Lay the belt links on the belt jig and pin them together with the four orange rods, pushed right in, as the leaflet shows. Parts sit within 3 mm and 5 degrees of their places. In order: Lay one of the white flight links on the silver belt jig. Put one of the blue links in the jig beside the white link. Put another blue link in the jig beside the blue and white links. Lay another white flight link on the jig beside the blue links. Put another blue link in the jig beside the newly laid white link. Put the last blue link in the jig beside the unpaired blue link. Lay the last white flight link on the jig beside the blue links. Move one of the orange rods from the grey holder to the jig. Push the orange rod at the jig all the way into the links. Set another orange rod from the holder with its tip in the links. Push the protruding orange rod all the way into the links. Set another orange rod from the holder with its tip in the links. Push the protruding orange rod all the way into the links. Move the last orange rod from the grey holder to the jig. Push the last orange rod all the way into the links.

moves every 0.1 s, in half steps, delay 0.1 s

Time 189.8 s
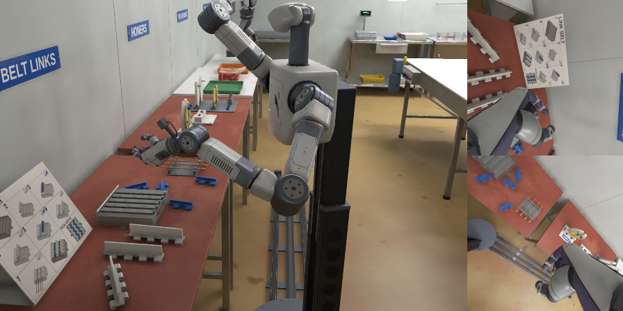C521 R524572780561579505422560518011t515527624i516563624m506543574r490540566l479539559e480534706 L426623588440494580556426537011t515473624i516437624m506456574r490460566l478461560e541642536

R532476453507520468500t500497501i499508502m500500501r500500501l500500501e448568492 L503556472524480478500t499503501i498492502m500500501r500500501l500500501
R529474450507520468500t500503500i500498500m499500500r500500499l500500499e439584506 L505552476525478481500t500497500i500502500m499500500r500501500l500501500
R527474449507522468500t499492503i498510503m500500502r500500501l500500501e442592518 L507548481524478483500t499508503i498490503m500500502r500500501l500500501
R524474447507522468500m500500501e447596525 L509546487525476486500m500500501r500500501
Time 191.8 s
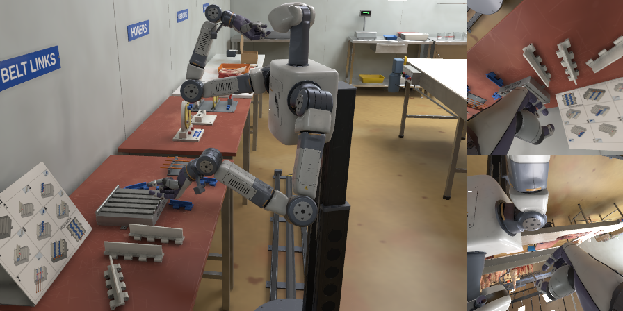C521 R531544708581480445551570550009t515529625i515564625m506544575r490540566l478539559e459612714 L435659583400506500494409458010t515471625i515436625m506456575r490460566l479461560e551669566

R465496431505522467500 L500518518530486479500
R460498436505522467500 L499516520530486479500
R459500438502522468500 L497516519529488481500
R458504439502520468500 L496520518530488479500
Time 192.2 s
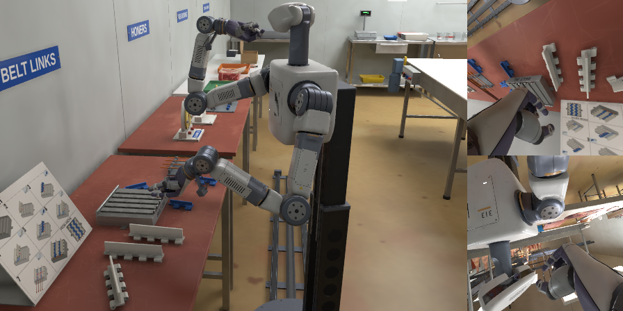C521 R524543695567466434571555544009t515529625i515564625m506544575r490540566l478539559e462622716 L435663586402520493488421440010t515471625i515436625m506456575r490460566l479461560e548670571

R456506440502520468500 L497520516530490479500
R450510442502522468500 L495520515530490479500
R449514446504522469500e532556507 L493522514529490477500e476498508
R448518448504520469500e535556506 L493526514528492476500e478492494
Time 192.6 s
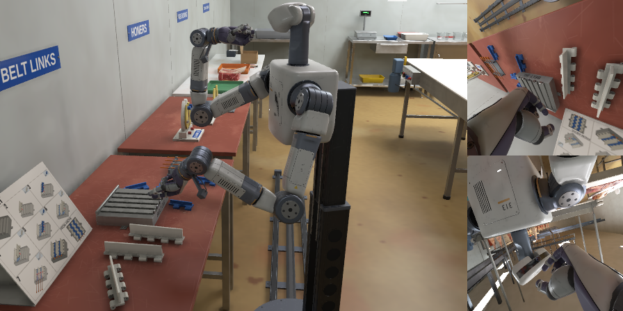C521 R511544680543452424589533530009t515529625i515564625m506544575r490540566l478539559e470637718 L434669590408539492482441421010t515471625i515436625m506456575r490460566l479461560e542671576

R446520451502520468500e538554510 L495526511528492476500e479492497
R445524453502522468500 L496530509528492476500
R443528457502522468500 L496530509528492474500
R442532460503520466500 L496534509528492474500e482490491
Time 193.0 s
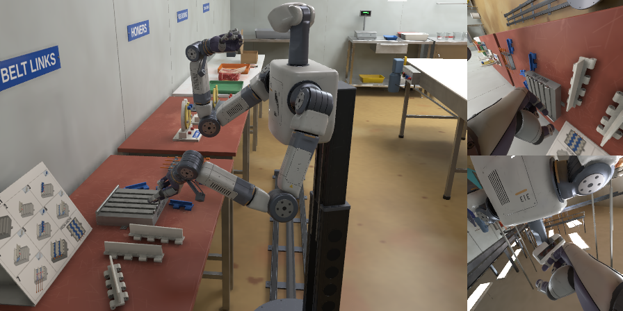C521 R499548669519445418598510517009t515529625i515564625m506544575r490540566l478539559e479648720 L433675593418557496478462410010t515471625i515436625m506456575r490460566l479461560e537669577

R443534463503520466500 L496536504526492475500e484488483
R443538463502522468500 L497542501525492472500
R443542465502522468500 L497544501525492472500
R445546471504520469500 L497544501523494476500
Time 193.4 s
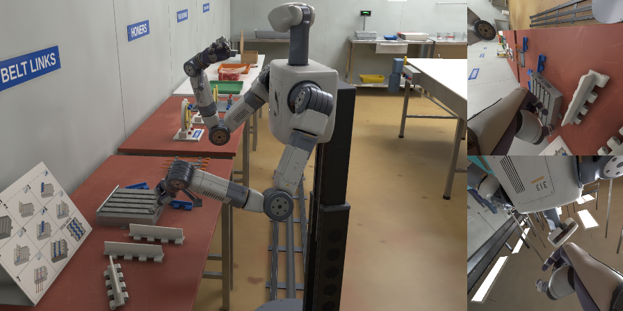C521 R485556661493445417599485502009t515529625i515564625m506544575r490540566l478539559e489658723 L433684594431572504478484404010t515471625i515436625m506456575r490460566l479461560e533667576

R443550474504522469500 L500542500520494478500e489494495
R444552477504522469500 L500530500512496486500e495494484
R447556476504520469500 L501520498507496490500e499494484
R448558479505520467500
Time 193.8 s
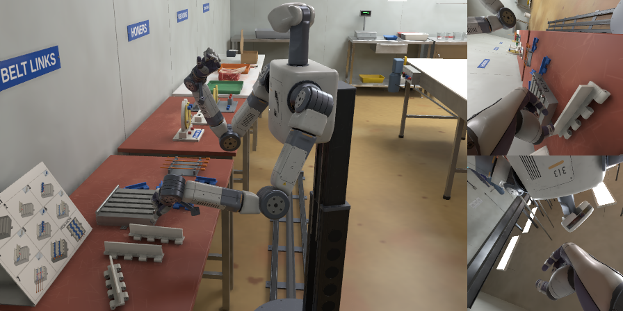C521 R472567656468452419592463486009t515529625i515564625m506544575r490540566l478539559e500665727 L433692595441580511481499402010t515471625i515436625m506456575r490460566l479461560e532666574

R449562482505522467500e556526514
R452566483506522470500
R454568484507520468500 L500500500
R456572485509520469500
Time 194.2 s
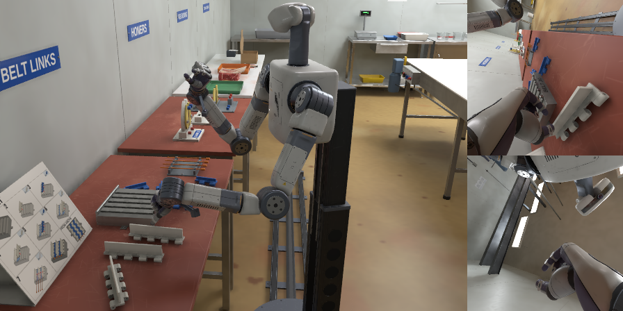C521 R461579653448463423579445473009t515529625i515564625m506544575r490540566l478539559e509669729 L433693594442581511481500402010t515471625i515436625m506456575r490460566l479461560e532666574

R458576486509522469500
R461576488509520469500
R464580487511520468500e530498539
R468580489513520469500
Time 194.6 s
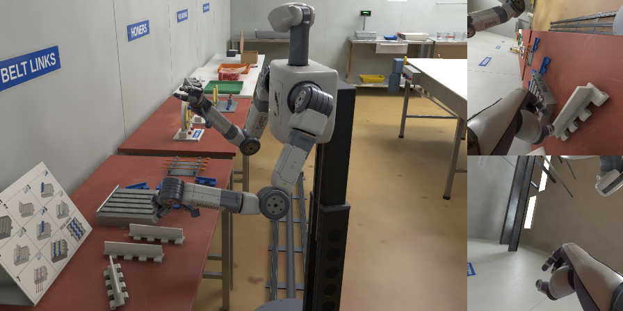C521 R450598650429484432556429457009t515529625i515564625m506544575r490540566l478539559e519671737 L433693594442581511481500402010t515471625i515436625m506456575r490460566l479461560e532666574

R470580489512518470500
R476572490512516475500
R486558488510512480500e445424602
R487552494509510482500e423398607
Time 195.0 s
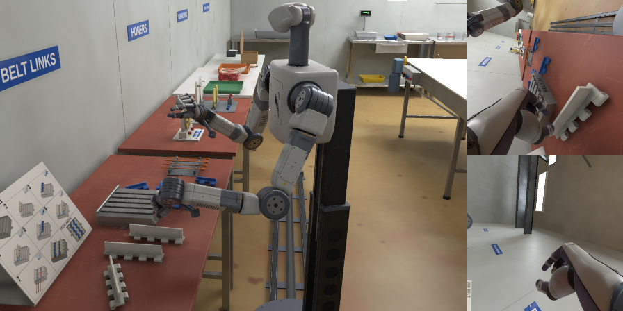C521 R445614648420504440537424446009t515529625i515564625m506544575r490540566l478539559e519666747 L433693594442581511481500402010t515471625i515436625m506456575r490460566l479461560e532666574

R484570497514512476500e424400581
R486584493520512472500
R493594488527512473500
R497594487528508474500
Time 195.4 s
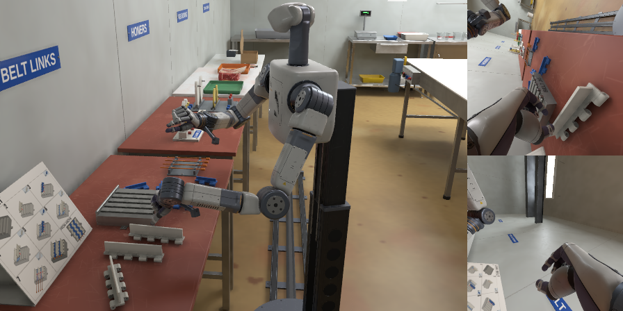C521 R442629647418523448519425437009t515529625i515564625m506544575r490540566l478539559e504647764 L433693595442581511481500402010t515471625i515436625m506456575r490460566l479461560e532666574

R503596490530506475500
R505592494529506477500
R509590495531506477500
R509588495532504476500e459472484
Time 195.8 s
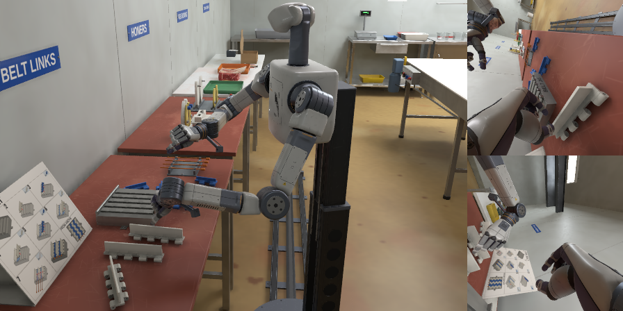C521 R442652645422550462501440420009t515529625i515564625m506544575r490540566l478539559e494638764 L433693594442581511481500402010t515471625i515436625m506456575r490460566l479461560e532666574

R511584501533504478500e461474483
R511582505532506480500e466482479
R513582511532506480500
R512576512532506480500
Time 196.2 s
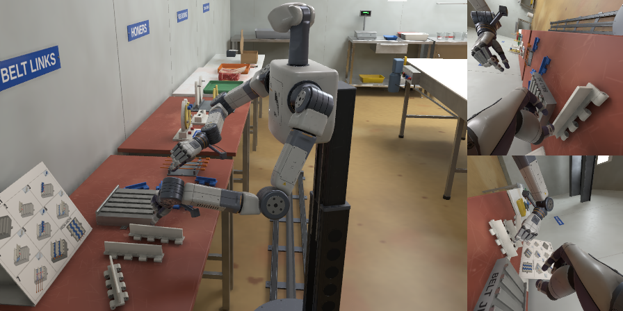C521 R445672647430569479489462408009t515529625i515564625m506544575r490540566l478539559e486634760 L433693594442581511481500402010t515471625i515436625m506456575r490460566l479461560e532666574

R512574517534508481500
R511570519533510483500
R509548513522508486500
hold
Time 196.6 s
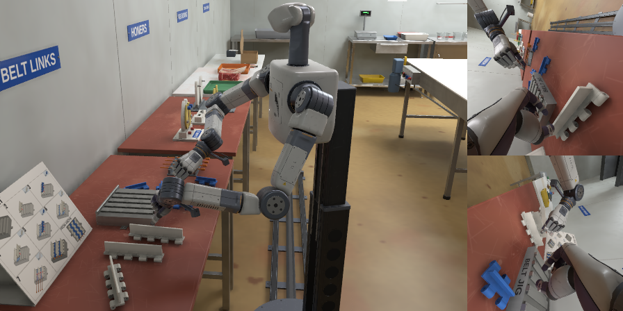C521 R448687651440580501480486403009t515529625i515564625m506544575r490540566l478539559e482634755 L433693594442581511481500402010t515471625i515436625m506456575r490460566l479461560e532666574

hold
hold
hold
R501520507509506495500
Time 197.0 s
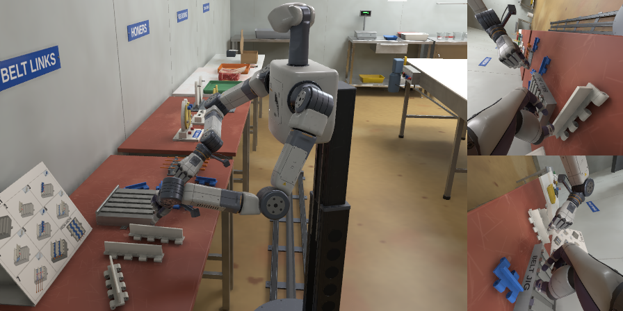C521 R448688651441581502479487403009t515529625i515564625m506544575r490540566l478539559e482634755 L433693594442581511481500402010t515471625i515436625m506456575r490460566l479461560e532666574

R505540513518510491500
R505538512518508491500
R503522508512506495500e491498487
R503508504
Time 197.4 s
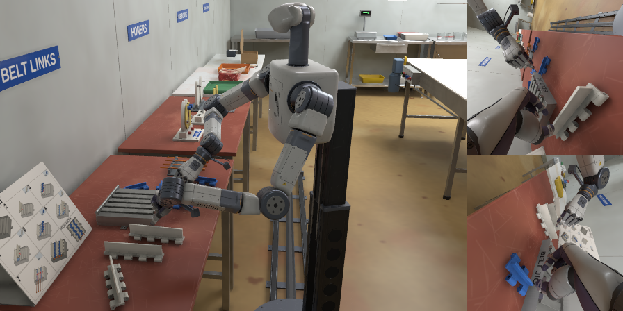C521 R449695654446583514474499404009t515529625i515564625m506544575r490540566l478539559e481635751 L433693594442581511481500402010t515471625i515436625m506456575r490460566l479461560e532666574

R502504501501500498500
hold
hold
L500508500
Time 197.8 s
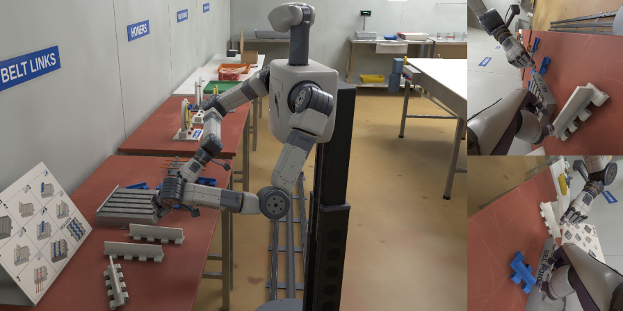C521 R449696654447583515473500404009t515529625i515564625m506544575r490540566l478539559e480635751 L433693594442581511481500402010t515471625i515436625m506456575r490460566l479461560e532666574

L501518498
L503536499
L504546497
L503542499
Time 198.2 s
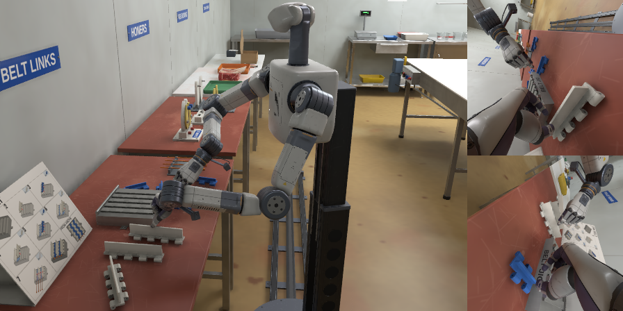C521 R449696654447583515473500404009t515529625i515564625m506544575r490540566l478539559e480635751 L434698594443581511481500402010t515471625i515436625m506456575r490460566l479461560e533667574

L500528500
L502514501
hold
L500500500
